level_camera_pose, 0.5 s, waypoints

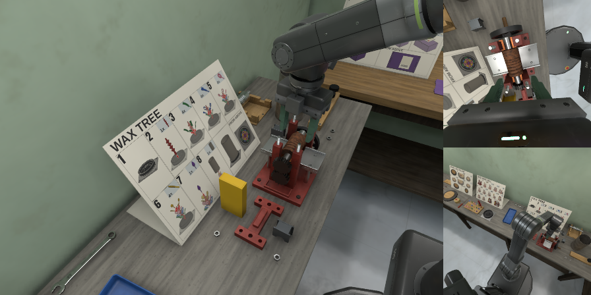R 160 437 504, -1 100 0, 75 0 -66, 60. Camera 626, -3 69 72, 100 5 0
R540609376499600500575500434060

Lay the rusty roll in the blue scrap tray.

R541627381500600500584500446060
